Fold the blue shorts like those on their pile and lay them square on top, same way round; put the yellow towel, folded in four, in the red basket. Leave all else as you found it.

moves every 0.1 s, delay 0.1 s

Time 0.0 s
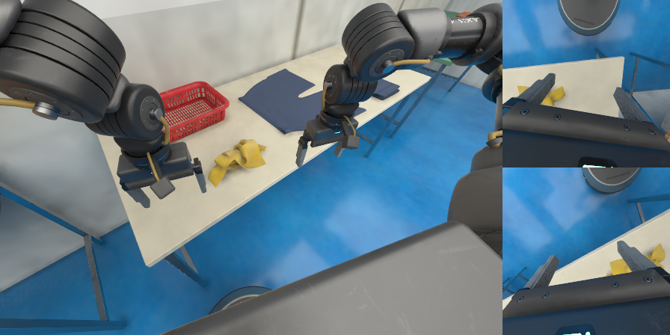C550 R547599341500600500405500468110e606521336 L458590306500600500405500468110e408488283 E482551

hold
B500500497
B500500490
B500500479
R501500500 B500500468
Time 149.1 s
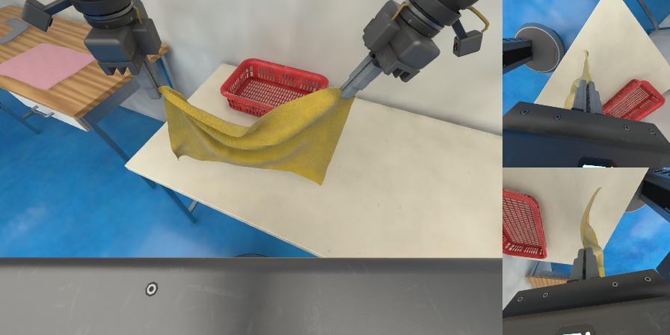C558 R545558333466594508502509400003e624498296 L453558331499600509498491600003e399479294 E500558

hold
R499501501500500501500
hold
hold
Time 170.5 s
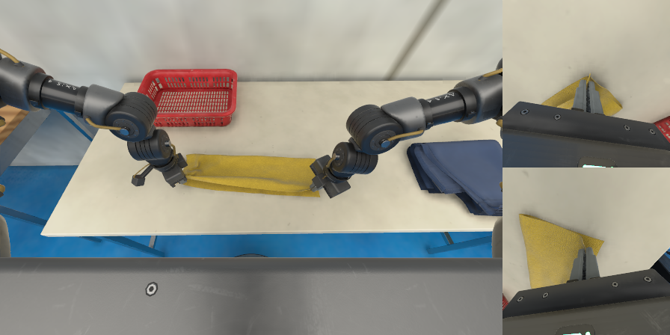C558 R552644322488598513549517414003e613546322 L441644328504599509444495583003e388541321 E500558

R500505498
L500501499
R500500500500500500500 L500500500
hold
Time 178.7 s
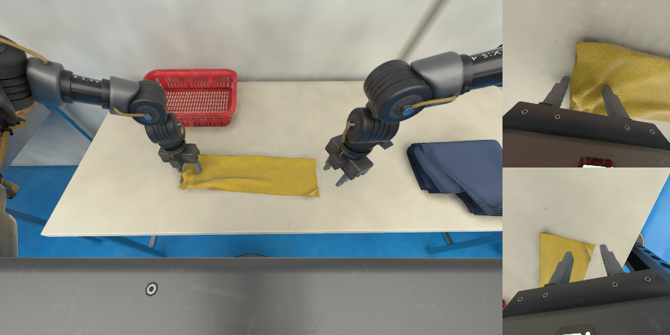C558 R562626324500600500542500409051e615527318 L444648341505600500600495492063e393543324 E500558

hold
hold
L503502499500500499482
L505502499500500498500
L505502499
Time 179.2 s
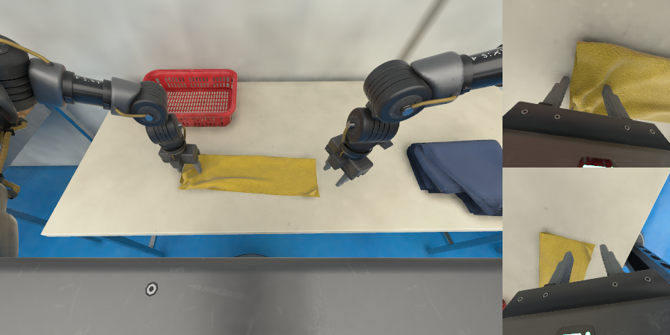C558 R562626324500600500542500409051e615527319 L444648341505600500600495493064e394543324 E500558

hold
hold
L504502499499500498497
hold
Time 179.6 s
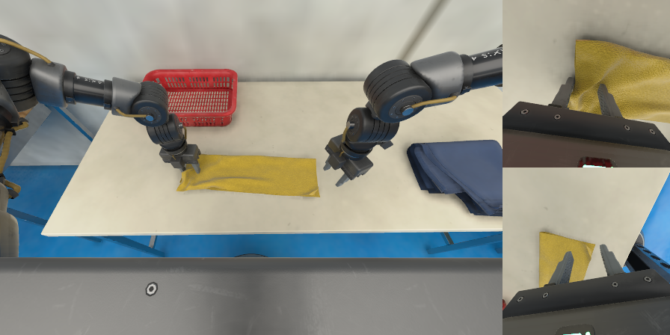C558 R562626324500600500542500409051e615527319 L445648341505600500600495492044e394543324 E500558

hold
hold
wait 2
L500500500500500500500
hold
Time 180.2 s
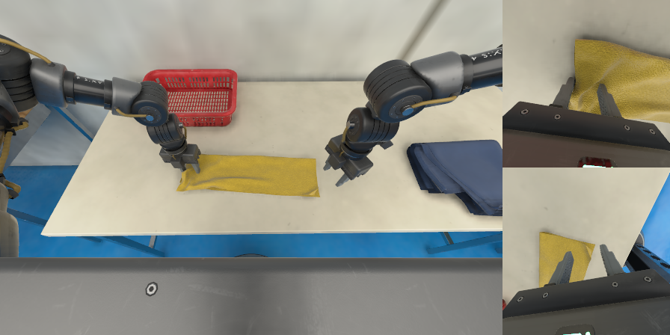C558 R562626324500600500542500409051e615527319 L445648341505600500600495493043e394543325 E500558

hold
hold
hold
L504501499500500498490
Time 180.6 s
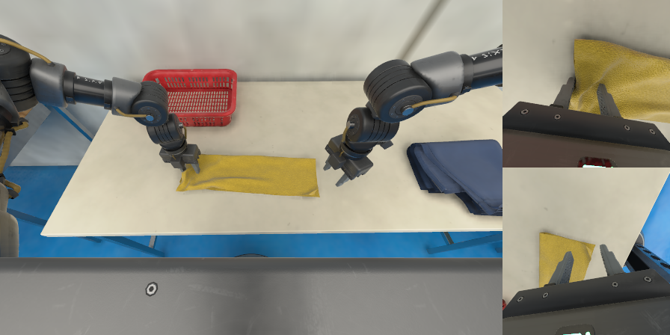C558 R562626324500600500542500409051e615527318 L445648341505600500600495493043e394543324 E500558

L508501499500500496490
L508502499499500496490
L505502500499500498493
hold
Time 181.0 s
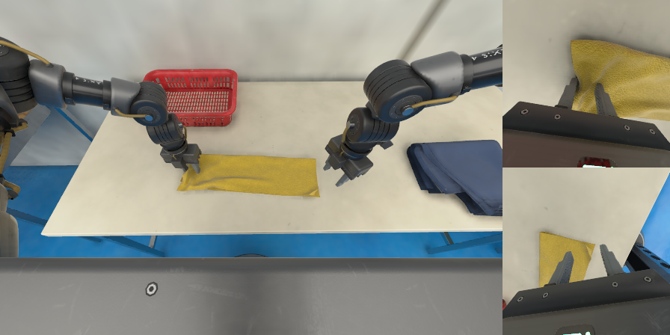C558 R562626324500600500542500409051e615527319 L446648341508600499599492493033e394544324 E500558

hold
hold
hold
L504502500500500499490
L504501500500500499490
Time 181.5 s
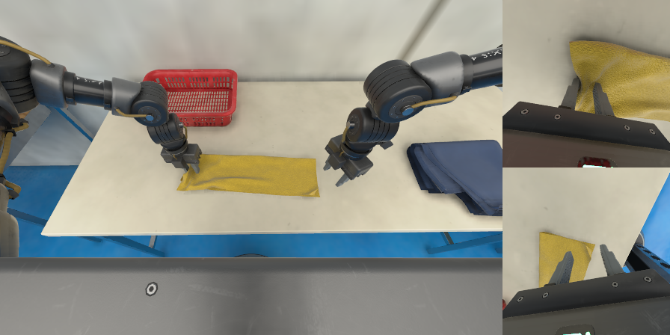C558 R562626324500600500542500409051e615527319 L447648341508600499599492493021e394544324 E500558

L504501500500500499491
L502501500500500499491
L501501500500500499495
hold
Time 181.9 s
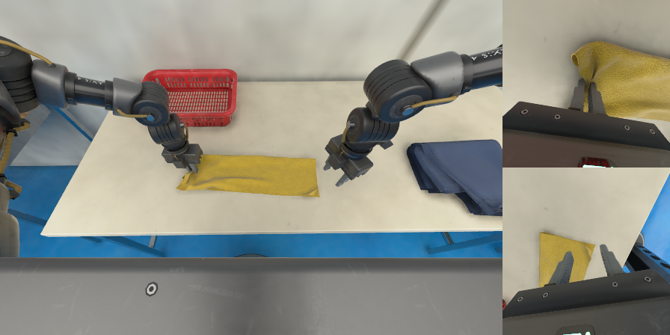C558 R562626324500600500542500409051e615527319 L447648341509600499599491493006e394544324 E500558

hold
L501493499
L503484499
L505473500500500500490
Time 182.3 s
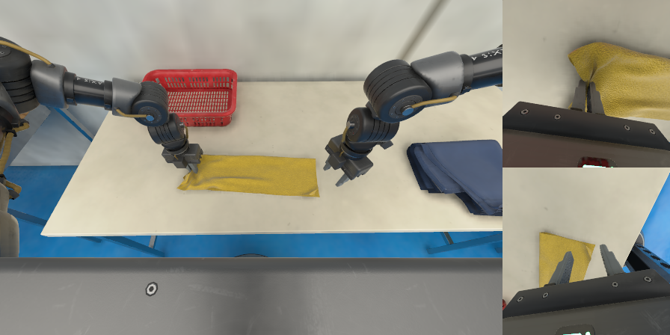C558 R562626324500600500542500409051e615527318 L448646340509600499599491493005e393542324 E500558

L507468499
L509464499500500501500
L510464499
L511463500500500501500e510470499
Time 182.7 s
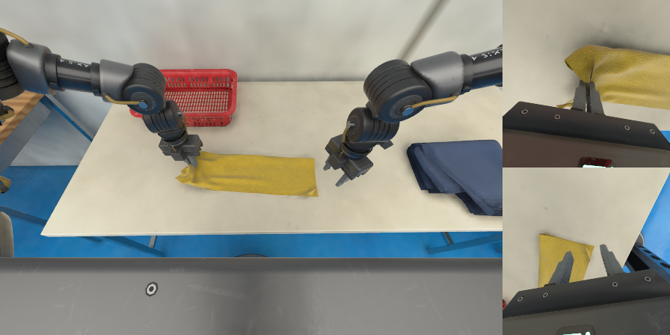C558 R562626324500600500542500409051e615527318 L451633340509600499599491493004e395533323 E500558

L511464499500500502500
L513464498
L513467498
L511472499500500501500
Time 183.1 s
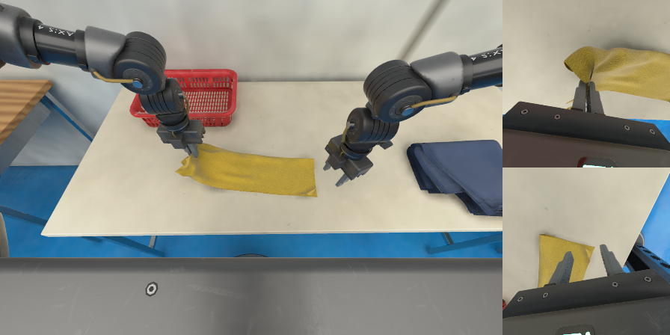C558 R562626324500600500542500409051e615527319 L456618340507600500600493493004e399522323 E500558

L508479500
L505488500500500501500
hold
hold
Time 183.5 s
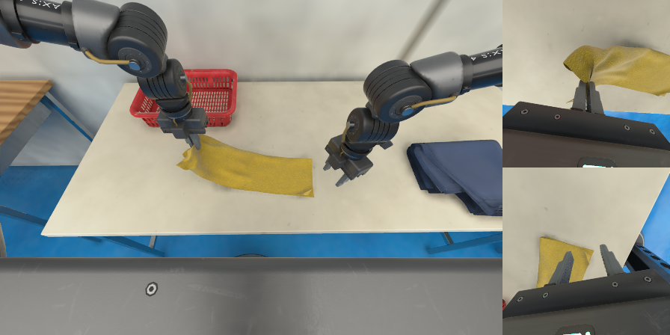C558 R562626324500600500542500409051e615527319 L459611340506600500600494493004e401518322 E500558

hold
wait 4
R500498500 L500498500
R500494500e500495500 L500494500e501493500
R500489500e500489500 L500488500e501487500
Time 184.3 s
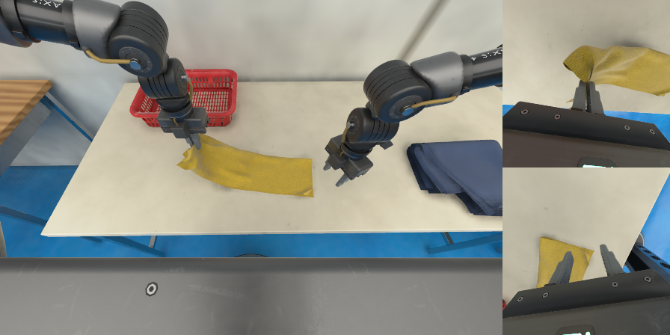C558 R562626324500600500542500409051e615527318 L459611340506600500600494493004e401517322 E500558

R500483499e500483500 L500483499e501481500
R500478499e500479500 L500478499e501479500
R500473500e500474499 L500473499e500475499
R500473500e500474499 L500473500e500475499
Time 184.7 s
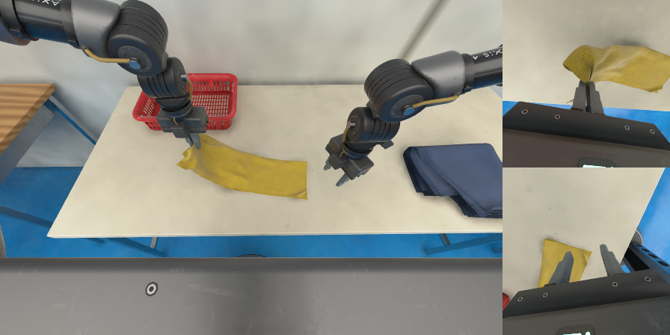C558 R562625324500600500542500409051e615526318 L459610340506600500600494493004e401516322 E500558

R500474500e500475499 L500474500e500475499
R500478500e500479500 L500478500e501478500
R500479500e500479500 L500478500e501478500
R500479500e500479500 L500479500e500479500
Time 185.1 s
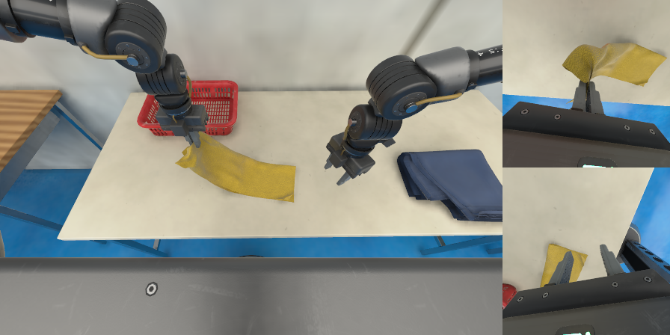C558 R562624324500600500542500409051e615525318 L459609340506600500600494493004e401515322 E500558

R500479500e500479500 L500478500e500479500
R499480500e500480501 L500480500e500480501
R499480499e499479501 L499480500e501479501
R500476500e500476500 L500477500e501476500
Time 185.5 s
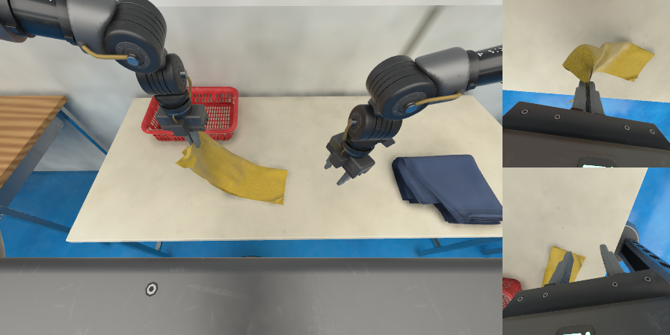C558 R562624324500600500542500409051e615525318 L459609340506600500600494493004e401515322 E500558

R500476500e500476499 L500476499e500476500
R500477500e500477500 L500476499e500477500
R500478499e500478500 L500477499e500478500
R500478500e500479500 L500478500e501478500
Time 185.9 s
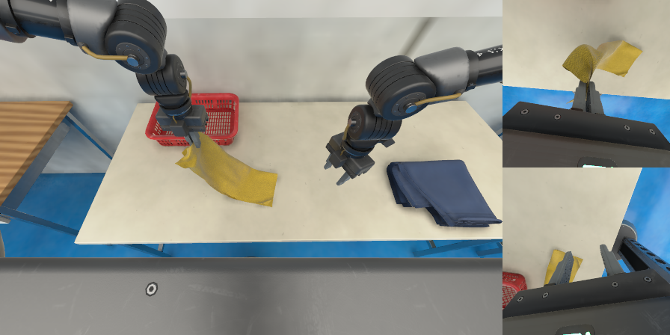C558 R562624324500600500542500409051e615525318 L459609340506600500600494493004e401515322 E500558

R500479500e500479500 L500480500e501479500
R500480500e500479500 L500480500e501479500
R500481500e500481500 L500480500e500481501
R500482500e500482501 L500482500e500481501
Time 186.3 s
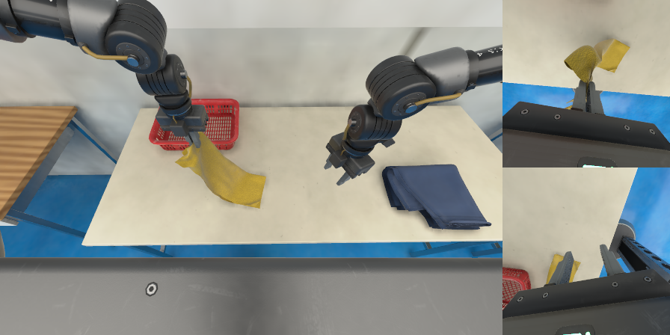C558 R562624324500600500542500409051e615525318 L459609340506600500600494493004e401515322 E500558

R500486500e499484502 L500486500e501484502
R500492499 L500492500
L500497500
hold
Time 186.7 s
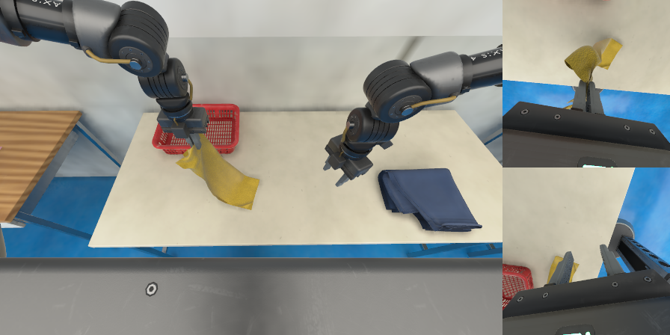C558 R562626324500600500542500409051e615527319 L459611340506600500600494493004e401517322 E500558

hold
R500499500
hold
hold
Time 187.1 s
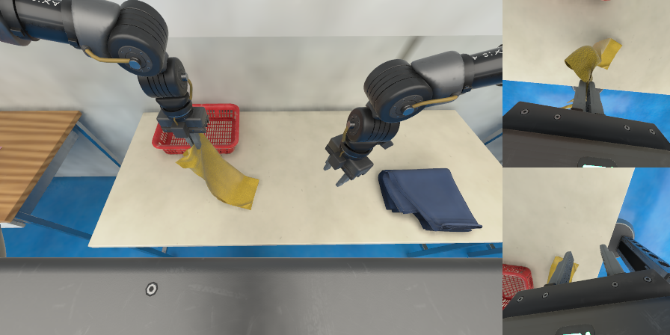C558 R562626324500600500542500409051e615527318 L459610340506600500600494493004e401517322 E500558

L500490500500500501500
L501480501
L502470502500499502500
L502466502
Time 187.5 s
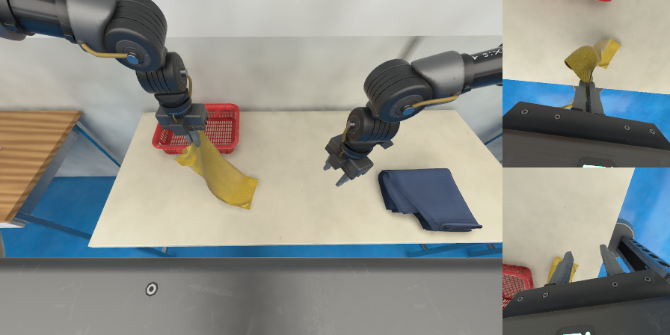C558 R562626324500600500542500409051e615527318 L459605340505600500600495493004e402513321 E500558

L502462502500499502500
L501463502500499502500
L501465503500499502500e508474490
L501467503500499502500e510471488
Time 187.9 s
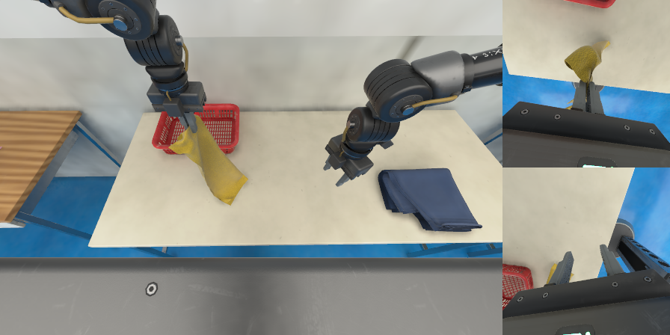C558 R562626324500600500542500409051e615527318 L460591341502600500600498495004e404503317 E500558

L501472503500499502500e511471487
L500476502500499502500e510478488
L499479503e506485491
L496482505500499501500e502489493
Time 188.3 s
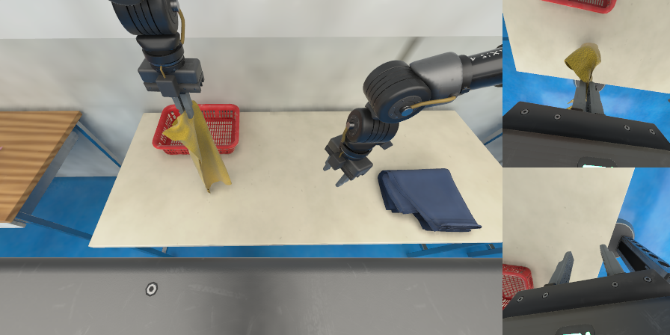C558 R562626324500600500542500409051e615527319 L460580342500600500600500496004e408494312 E500558

L492483507500499500500e498491493
L488484507500499500500e496491492
L485484508e496488488
L482484509500499500500e497485486
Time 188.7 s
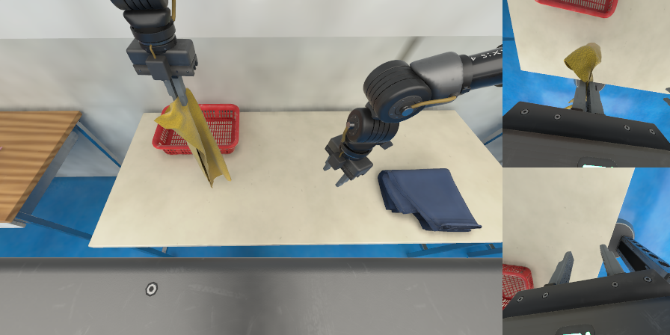C558 R562626324500600500542500409051e615527318 L457573345500600500600500497004e407490308 E500558

L479484510e496488487
L476485511500499500500e493492490
L472487513
L469488514500499501500
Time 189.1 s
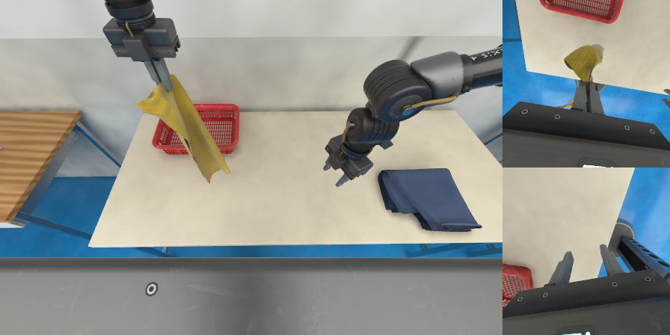C558 R562626324500600500542500409051e615527319 L447567349500600500600500498004e403486304 E500558

L466489514500499501500
L464488515
L462490516
L460491517500499500500
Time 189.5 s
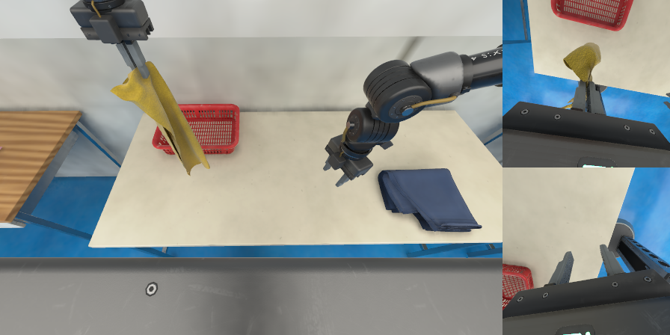C558 R562626324500600500542500409051e615527318 L434562355500600499600500499004e400485302 E500558

L458493518
L456494518501499501500
L455495519501499501500
L456496518
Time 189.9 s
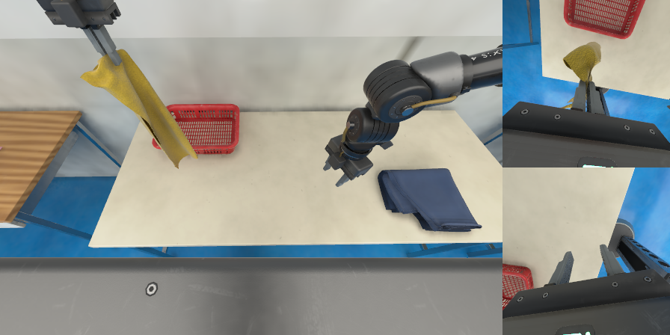C558 R562626324500600500542500409051e615527318 L416559362500600500600500500004e399487302 E500558

L463498515
L470499512500499501500
L484500506
L494499502
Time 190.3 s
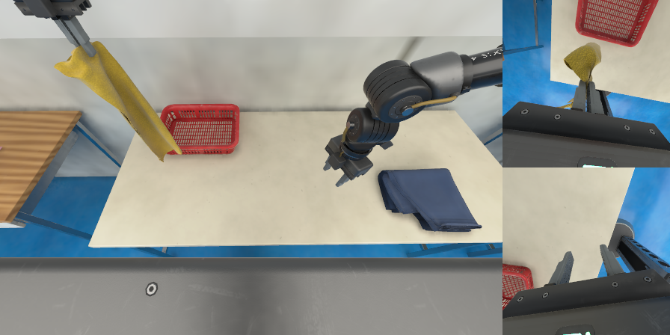C558 R562626324500600500542500409051e615527318 L402559368500600500600500502004e400489305 E500558

hold
hold
hold
hold
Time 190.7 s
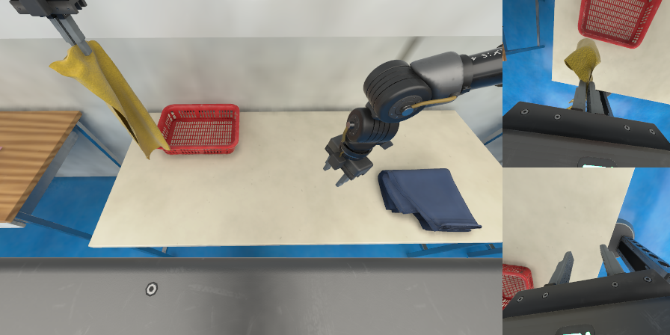C558 R562626324500600500542500409051e615527319 L401558368499600500600501502004e400489305 E500558

hold
hold
hold
hold
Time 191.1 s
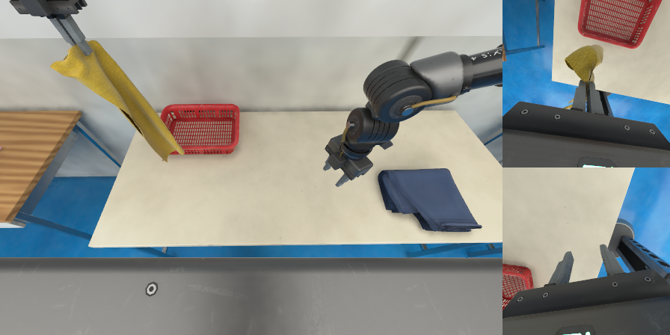C558 R562626324500600500542500409051e615527318 L401559368500600500600500502004e400489304 E500558

hold
hold
hold
hold
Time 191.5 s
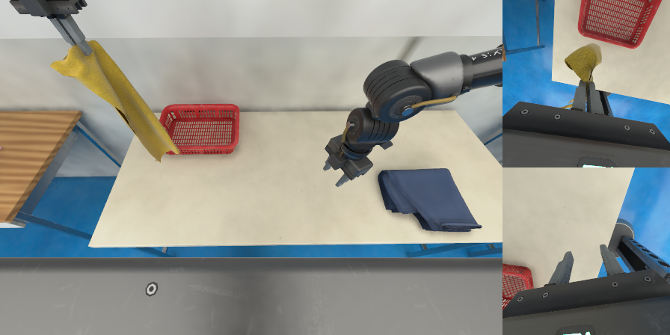C558 R562626324500600500542500409051e615527319 L401559368500600500600500502004e400489305 E500558

hold
hold
hold
hold
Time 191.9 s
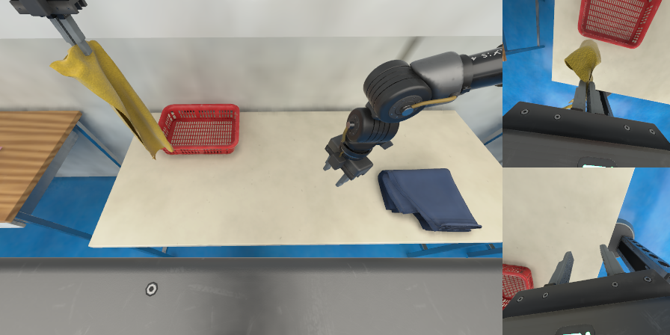C558 R562626324500600500542500409051e615527318 L401559368500600500600500502004e400489305 E500558

hold
hold
hold
hold
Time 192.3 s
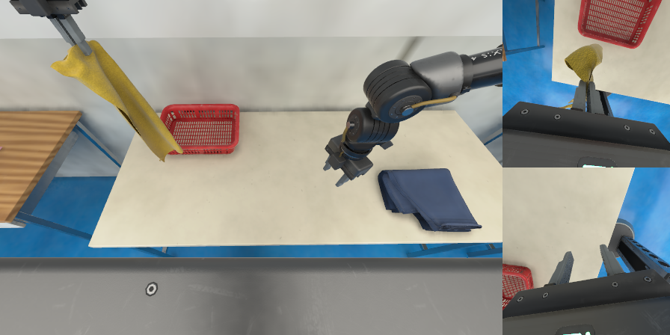C558 R562626324500600500542500409051e615527318 L401559368500600500600500502004e400489305 E500558

hold
hold
hold
hold
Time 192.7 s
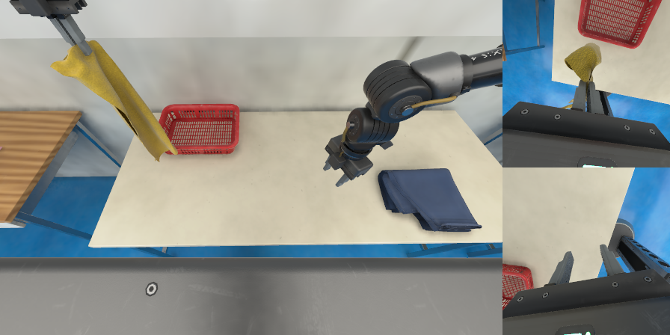C558 R562626324500600500542500409051e615527318 L401559368500600500600500502004e400489305 E500558

hold
hold
hold
hold
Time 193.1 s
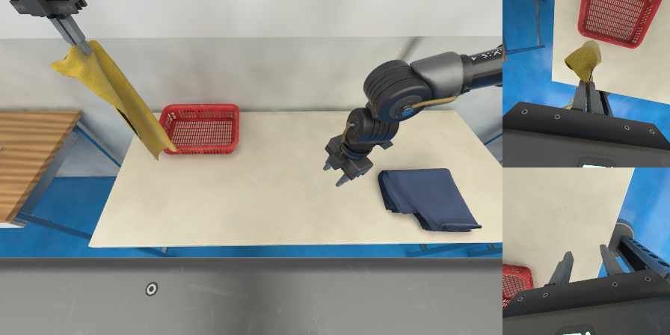C558 R562626324500600500542500409051e615527318 L401559368500600500600500502004e400489305 E500558

hold
hold
hold
hold
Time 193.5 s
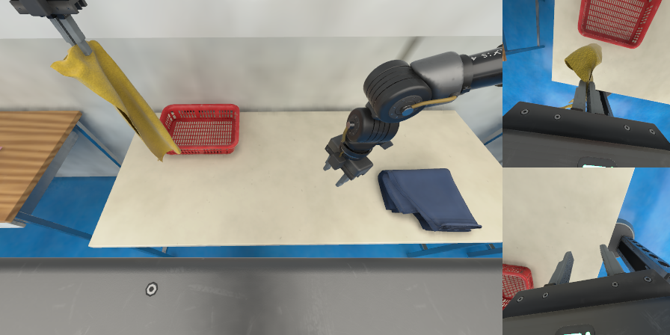C558 R562626324500600500542500409051e615527318 L401559368500600500600500502004e400489305 E500558

hold
hold
hold
hold
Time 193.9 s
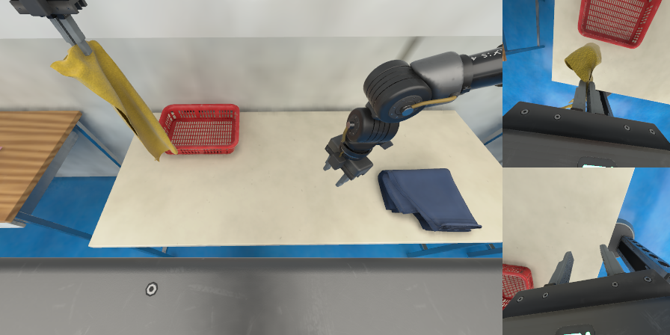C558 R562626324500600500542500409051e615527318 L401559368500600500600500502004e400489305 E500558

hold
hold
hold
hold
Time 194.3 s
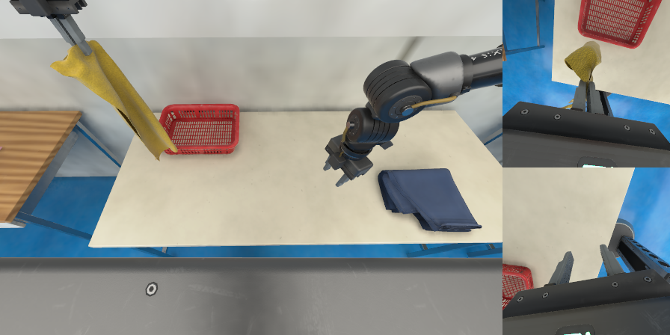C558 R562626324500600500542500409051e615527318 L401559368500600500600500502004e400489305 E500558

hold
hold
hold
hold
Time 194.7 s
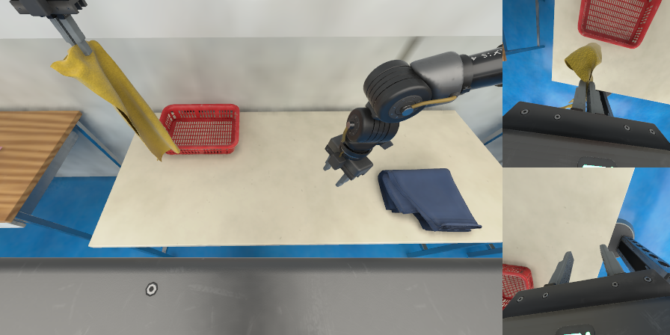C558 R562626324500600500542500409051e615527318 L401559368500600500600500502004e400489305 E500558

hold
hold
hold
hold
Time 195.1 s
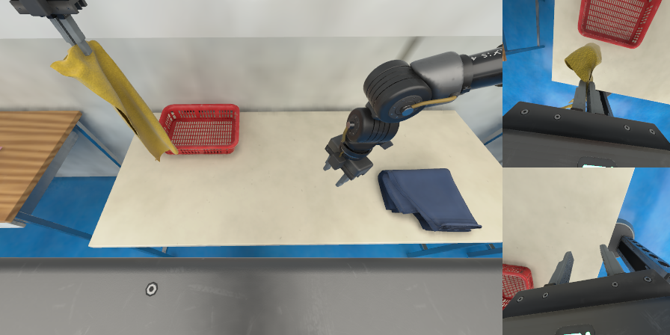C558 R562626324500600500542500409051e615527318 L401559368500600500600500502004e400489305 E500558

hold
hold
hold
hold
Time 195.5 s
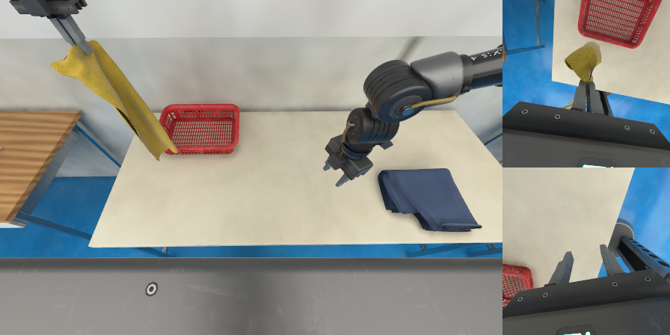C558 R562626324500600500542500409051e615527318 L401559368500600500600500502004e400489305 E500558

hold
hold
hold
hold
